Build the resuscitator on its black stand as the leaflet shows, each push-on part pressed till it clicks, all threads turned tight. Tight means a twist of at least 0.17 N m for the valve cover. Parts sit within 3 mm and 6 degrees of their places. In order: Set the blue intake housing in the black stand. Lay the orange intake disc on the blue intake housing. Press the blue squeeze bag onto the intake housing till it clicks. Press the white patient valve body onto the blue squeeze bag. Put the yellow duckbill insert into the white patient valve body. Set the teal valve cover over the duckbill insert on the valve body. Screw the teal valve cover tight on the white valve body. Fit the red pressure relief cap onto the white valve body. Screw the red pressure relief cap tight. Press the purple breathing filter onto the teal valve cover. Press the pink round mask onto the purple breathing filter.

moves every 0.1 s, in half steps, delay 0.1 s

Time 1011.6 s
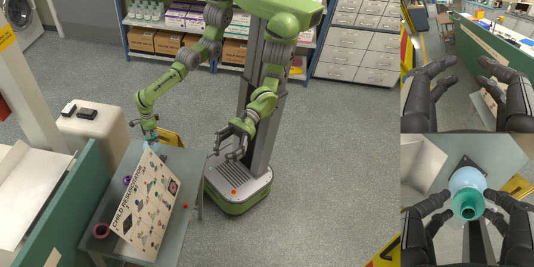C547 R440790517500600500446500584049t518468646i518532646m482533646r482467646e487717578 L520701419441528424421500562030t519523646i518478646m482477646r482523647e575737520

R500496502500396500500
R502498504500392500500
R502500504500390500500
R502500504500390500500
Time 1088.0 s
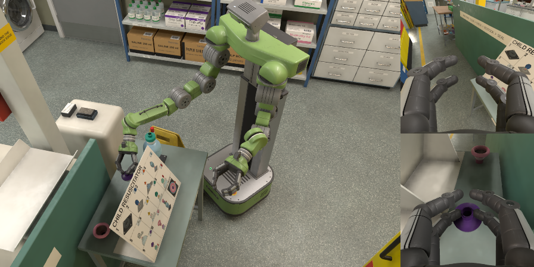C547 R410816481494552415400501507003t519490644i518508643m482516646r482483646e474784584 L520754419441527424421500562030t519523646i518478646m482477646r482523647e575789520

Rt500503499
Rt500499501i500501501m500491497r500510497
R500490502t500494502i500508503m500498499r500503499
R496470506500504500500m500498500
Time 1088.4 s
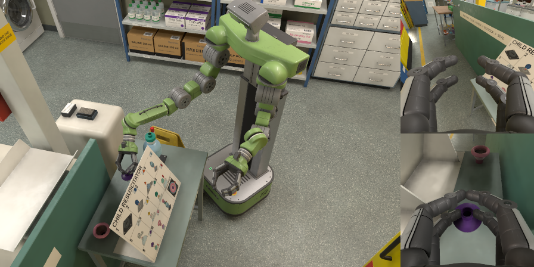C547 R410815481494552415400501507000t519491644i518506643m482516645r482483646e474784584 L520754419441527424421500562030t519523646i518478646m482477646r482523647e575789520

R496444510500506500500t500498500i500502500m500494498r500507497
R504422516500508500500t500505498i500493497m500487495r500513495
R514408522500510500500t500508497i500490496m500485494r500515494
R526404528500512500500t500506498
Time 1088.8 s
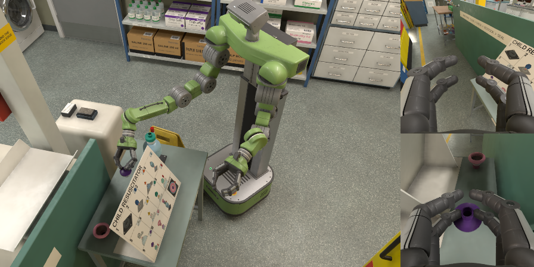C547 R410803484490552415401500512001t519490644i518507643m482516645r482483646e477781586 L520754419441528424421500562030t519523646i518478646m482477646r482523647e575789520

R534404534500512500500
R539408541500514500500t500498501i500502501m500492498r500508497
R545414547500514500500t500494502i500508503m500498500r500503499
R549418553500516498500
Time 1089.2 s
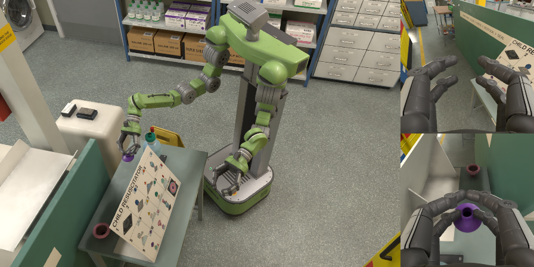C547 R417783491481552416402500522000t519491644i518506643m482516646r482483646e484780591 L520754419441527424421500562030t519523646i518478646m482477646r482523647e575789520

R553424557500516498500t500499501i500502501m500494498r500507498
R557430559500514500500t500506498i500493497m500487495r500513495
R557436561502514500500t500508497i500489495m500485494r500515494
R555446559502514498500
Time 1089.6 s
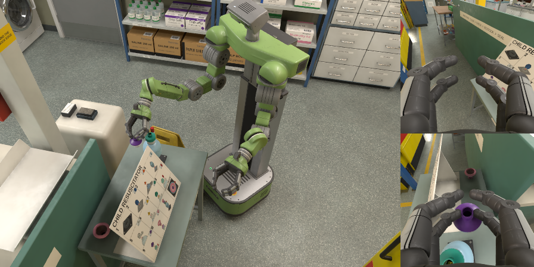C547 R428767503472551419406500533001t519491644i518508643m482516646r482484646e494779597 L520754419441527424421500562030t519523646i518478646m482477646r482523647e575789520

R551460553500512498500t500502499i500497499m500487495r500513495
R543480547500512498500t500495502i500507503m500497499r500503499
R534500536502512498500t500494502i500508503m500498499
R520520522502508500500i500506502m500497499
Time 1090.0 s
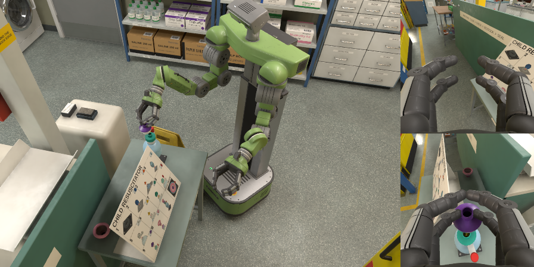C547 R437760514464552422410501543001t519490644i518508643m482516646r482483646e502781603 L521754419441527424421500562030t519523646i518478646m482477646r482523647e575789520

R508528512t500502499i500497499m500490497r500510497
Rt500508497i500490496m500485495r500515495
Ri500490496
R502500502t500504498
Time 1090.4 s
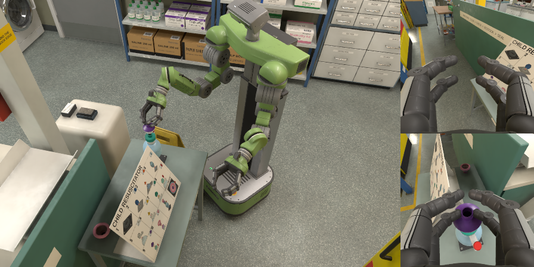C547 R439764516462552424411501545000t519492643i518506643m482515646r482484646e503783604 L520754419441528424421500562030t519523646i518478646m482477646r482523647e575789520

Rt500501499i500497499m500487495r500513495
R502502502t500494502i500507503m500498499r500503499
R502510502
R500518502e502520500 Le500498500
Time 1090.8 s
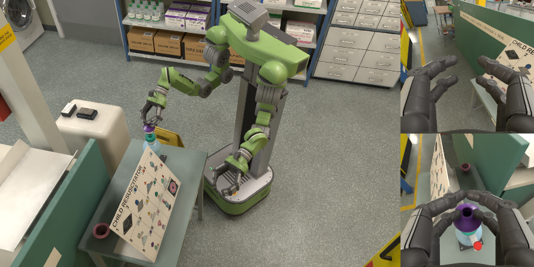C547 R439765516462552424411501545005t519488645i518509644m482516646r482483646e504784605 L520754419441527424421500562030t519523646i518478646m482477646r482523647e575789520

R500518502498500500500t500503499i500497498m500490496r500510496
R500514502t500508497i500490495m500485494r500515494
R502514502
R502512502
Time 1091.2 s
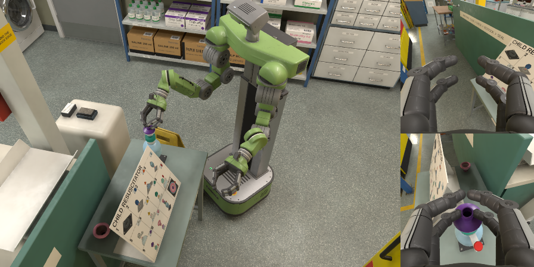C547 R439769516462552423411501545000t519492643i518505642m482515645r482484646e504787605 L520754419441527424421500562030t519523646i518478646m482477646r482523647e575789520

R502512504t500498501i500502501m500492498r500508497
R500514504t500494502i500508503m500498499r500502499
R500514502m500498500
R500510502t500499500i500502501m500494498r500506498
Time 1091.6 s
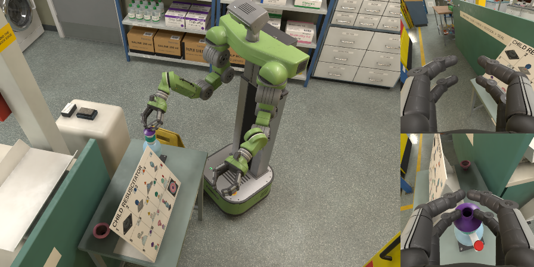C547 R439772516462552423411501545007t519488645i518511644m482516646r482483646e505789606 L520754419441527424421500562030t519523646i518478646m482477646r482523647e575789520

R502506502t500505498i500493497m500487495r500513495
Rt500507498i500489496m500485495r500515495
Rt500505498m500486495
Ri500496498r500514495
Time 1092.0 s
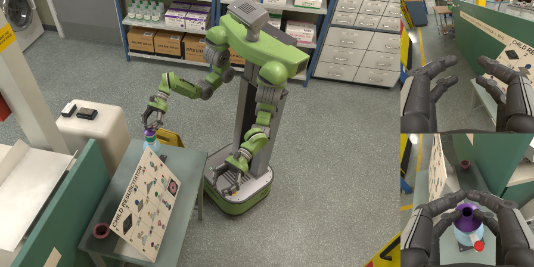C547 R439772516462551423411501545000t519492643i518505642m482516645r482484645e506789606 L521754419441527424421500562030t519523646i518478646m482477646r482523647e575789520

R500506502t500498501i500503502m500493498r500507498
R500514502t500494502i500508503m500498500r500502500
R500522502t500495502
R500530502t500499500i500502500m500494498r500506498
R498538502t500506498i500493497m500488496r500512496
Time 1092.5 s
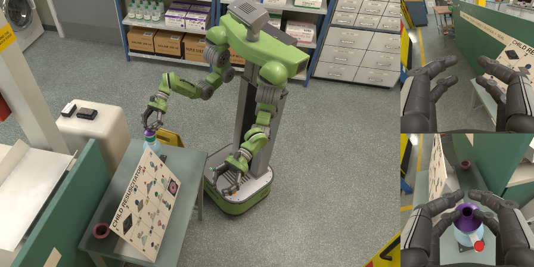C547 R439773516462550422410501545008t519487645i518511645m482516645r482484646e506790607 L521754419440527424421500562030t519523646i518478646m482477646r482523647e575789520

R498544500t500508497i500490496m500486495r500514495
R496550500t500506498r500514495
hold
R494552498t500498501i500502501m500492498r500508498
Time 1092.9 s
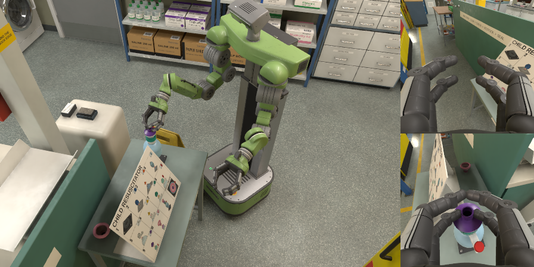C547 R440773517461548421410500544000t519493643i518505642m482516645r482484645e507791608 L521754420440527424421500562030t519523646i518478646m482477646r482523647e575789520

Rt500494502i500508503m500498500r500502500
hold
R494546498t500499500i500501500m500493498r500506498
R494534498t500506497i500492496m500487496r500512496
